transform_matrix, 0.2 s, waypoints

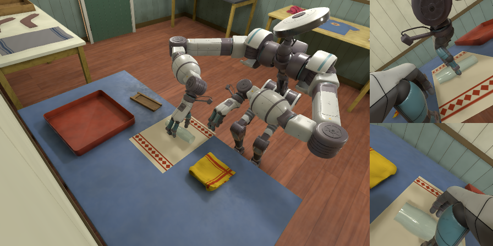R 778 -174 45, 0 0 -100, 100 -3 0, 76, tips 21 10 153, 30 105 155, 6 106 155. L 632 -53 69, 34 -1 -94, -94 2 -34, 43, tips 22 -26 154, 30 -90 155, 5 -90 154. Base. Camera 1374 351 877, -55 -46 -70, -69 72 8
right matrix: 0.028 1.000 -0.003 0.778 1.000 -0.028 -0.003 -0.174 -0.003 -0.003 -1.000 0.045; gripper: 0.076; thumb: 0.021 0.010 0.153; index: 0.030 0.105 0.155; middle: 0.006 0.106 0.155
left matrix: -0.019 -0.940 0.342 0.632 -1.000 0.018 -0.007 -0.053 0.001 -0.342 -0.940 0.069; gripper: 0.043; thumb: 0.022 -0.026 0.154; index: 0.030 -0.090 0.155; middle: 0.005 -0.090 0.154
base: 0.000 0.000 0.000

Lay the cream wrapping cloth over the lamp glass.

right matrix: 0.027 1.000 -0.003 0.777 1.000 -0.027 -0.002 -0.174 -0.003 -0.003 -1.000 0.069; gripper: 0.075; thumb: 0.022 0.009 0.153; index: 0.030 0.106 0.155
left matrix: -0.019 -0.940 0.342 0.632 -1.000 0.017 -0.008 -0.053 0.001 -0.342 -0.940 0.070; middle: 0.006 -0.090 0.155
